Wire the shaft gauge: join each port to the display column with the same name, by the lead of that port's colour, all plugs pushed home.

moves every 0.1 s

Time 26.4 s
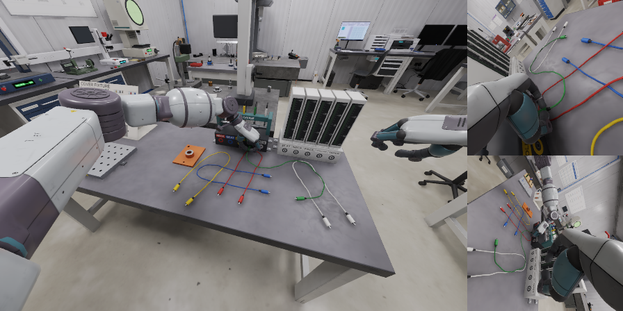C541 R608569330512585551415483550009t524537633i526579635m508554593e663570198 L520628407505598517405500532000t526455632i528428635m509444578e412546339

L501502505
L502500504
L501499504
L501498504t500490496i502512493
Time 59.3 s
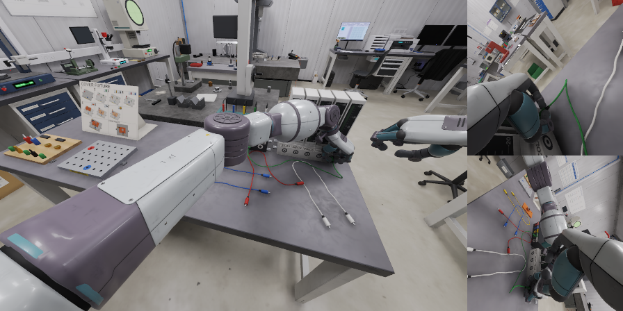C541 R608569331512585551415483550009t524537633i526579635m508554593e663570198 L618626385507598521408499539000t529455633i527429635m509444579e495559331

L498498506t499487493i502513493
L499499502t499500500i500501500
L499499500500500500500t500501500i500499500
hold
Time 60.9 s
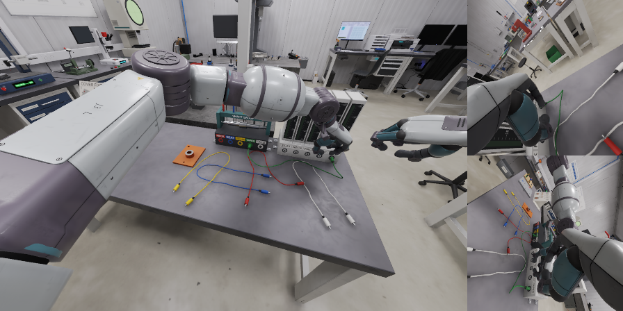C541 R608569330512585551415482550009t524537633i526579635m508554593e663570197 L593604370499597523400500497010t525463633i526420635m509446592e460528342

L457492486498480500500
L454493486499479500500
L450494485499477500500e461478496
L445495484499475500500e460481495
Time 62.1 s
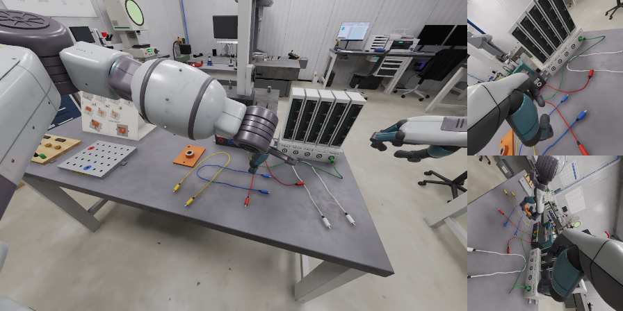C541 R608569331512585551415482549009t524537633i526579635m508554593e663570197 L517600348485598509461503408010t524463633i526420635m509446592e407513334

L437504484500472501500e470502489
L437506484499472502500e470505489
L438507485500472502500e471506489
L438512484500473502500e472510488
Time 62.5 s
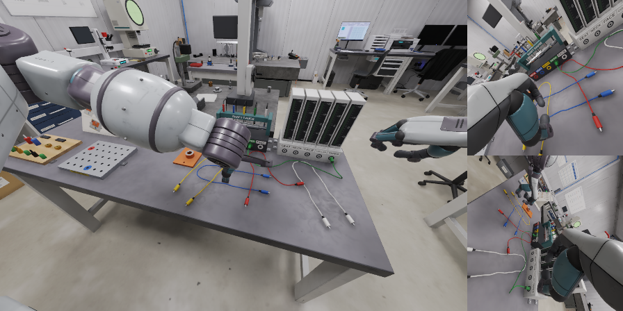C541 R608570331512585551415482550009t524537633i526579635m508554593e663570197 L490603341483599503502503400010t524463633i526420635m509446592e392516328

L438518484500473502500e469513487
L440525485500473502500e472520488
L446532487500475502500e474523490
L453540489499478501500e478526490
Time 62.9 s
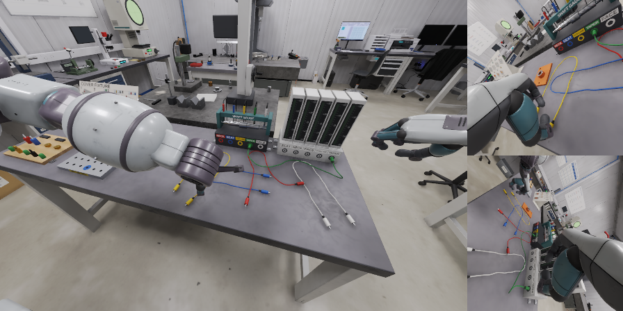C541 R608569331512585551415483550009t524537633i526579635m508554593e663570198 L465614334484599497538503408010t524463633i526420635m509446592e378523322

Re500501500 L464542491499484502500e486526494
L479531495500491502500e495518499
L492519497500496501500e502510502
L499506500500498501500e501503502
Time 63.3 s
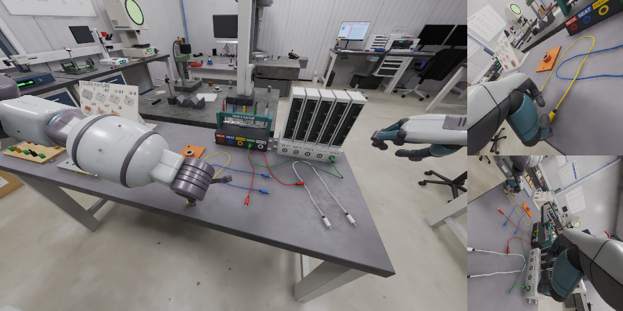C541 R608569330512585551415483550009t524537633i526579635m508554593e663570197 L457625331484599495550503413010t524463633i526420635m509446592e374530320

Le502502502
hold
hold
L499505502500499500500
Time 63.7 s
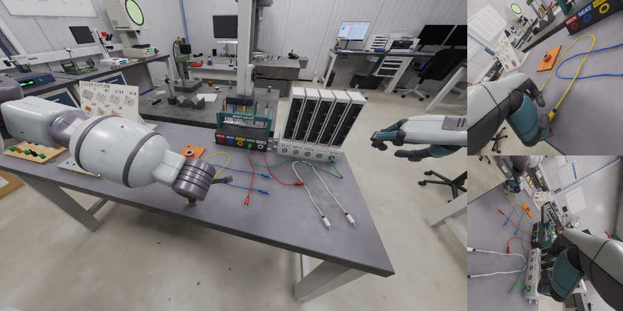C541 R608569330512585551415483550009t524537633i526579635m508554593e663570198 L457626332483598494550504413010t524463633i526420635m509446592e375531320

L499512502500497500500
L499516501
L500517501500499500500
L500515500e505505504
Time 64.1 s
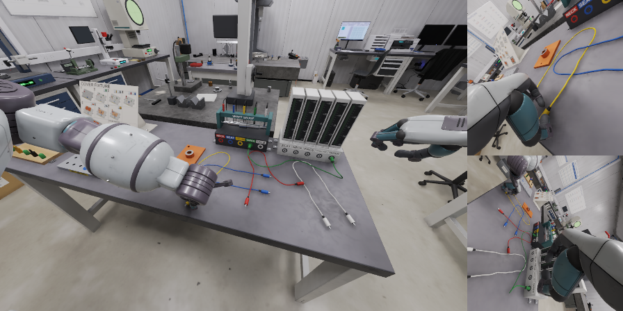C541 R608569330512585551415483550009t524537633i526579635m508554593e663570197 L457632332483598494553504415010t524463633i526420635m509446592e376535322

L500511500
hold
L500503500
Lt500498500i500502500m500500499
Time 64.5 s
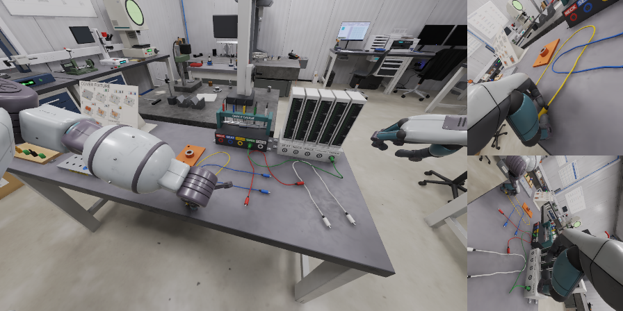C541 R608568330512585551415483550009t524537633i526579635m508554593e663570198 L457634332483598494553504415009t524463632i526421634m509446592e377535323

Lt501495499i501505499m500501496
Lt501491497i502509497
Lt502483493i503516493m500500496
Lt503477489i504520489m500500496
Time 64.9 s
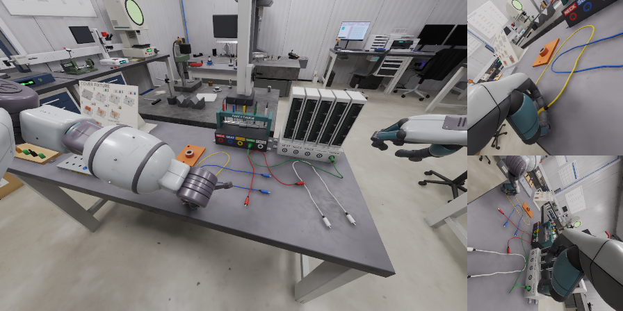C541 R608568330512585551415483550009t524537633i526579635m508554593e663570198 L457634332483598494553504415000t525456631i528427632m509447588e377536322

Lt503480490m500500496
Lt504479489i504519490m500500496
Li504520489m500500496
Lm500500496
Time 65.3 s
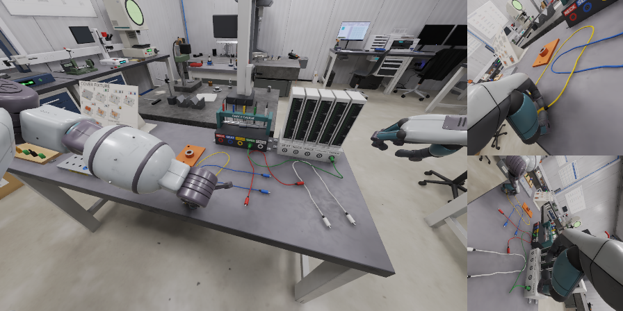C541 R608568330512585551415483550009t524537633i526579635m508554593e663570198 L457634332483598494553504415000t524454631i527427633m509446583e377536323

L500500500t503479489
L500494500m500499497
L501484501500502500500
L504471505500507500500t504483491i503518490
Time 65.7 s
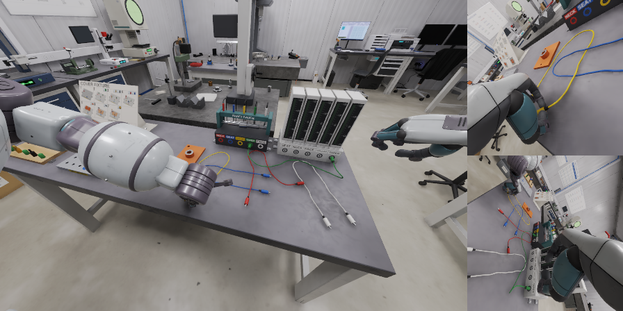C541 R608568330512585551415483550009t524537633i526579635m508554593e663570197 L457629332483598494550504414000t523454631i528427634m509445579e376534321

L507463509500514500500t504487493i503515492m500499497e486477488
L512461516499523500500t503491495i501511494e484472485
L516465522499530500500t503492497i499509495m500499498e482476481
L519475525499533500500t504489495i499512493m500499500e481487481
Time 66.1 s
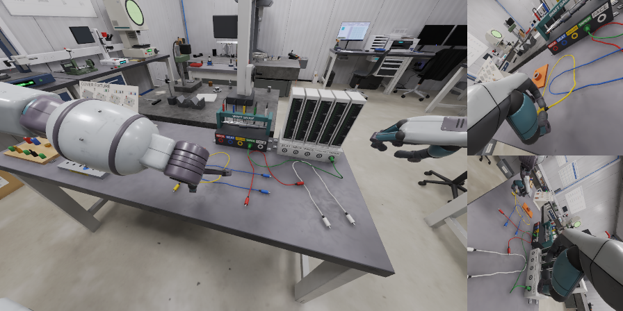C541 R608569331512585551415483550009t524537633i526579635m508554593e663571198 L463614341481598500516503401000t523455632i527428634m509444577e369524316

L521481528500534500500t504486493i502514492m500499501e481492482
L521490530500534499500t504483491i503516490e484497484
L521494531500534499500t504481489i504518489m500500501e486501486
L522496532500534499500t505479488i504520487e490499490
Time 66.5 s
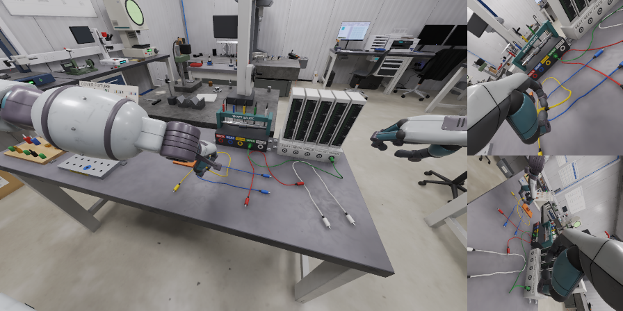C541 R608569331512585551415483550009t524537633i526579635m508554593e663570198 L473610354482598509465502406000t523454631i531428634m509444578e364522310

L522500532500534498500i499520487e490507492
L523501533499534498500t506477488i503523486e494512497
L523503533499533499500i505523486e503505504
L522503532500530498500e510493508
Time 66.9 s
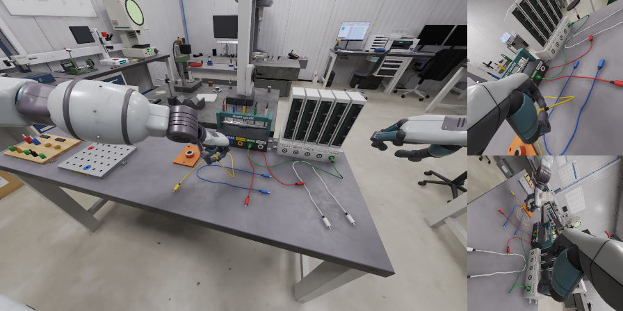C541 R608569330512585551415483550009t524537633i526579635m508554593e664570197 L483610368489598515425502434000t523454632i528428635m509444578e364523310

L520504529500527498500e514494511
L518502526500523499500e513502512
L515504522500520499500e514507513
L513505520499518499500
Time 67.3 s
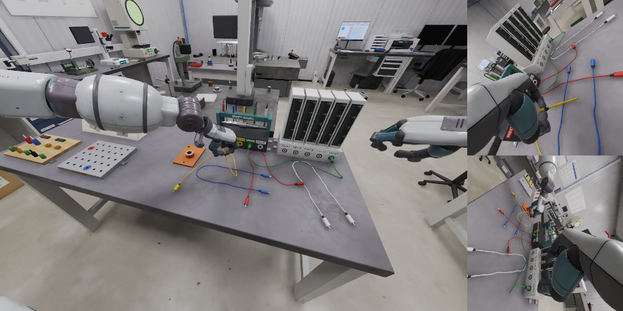C541 R608569331512585551415483550009t524537633i526579635m508554593e663571198 L491611379495598518407502463000t523454632i527428635m509444578e370523315

L512504519500516499500
L512506518500515499500
L512505518500515499500
L513507519500516500500
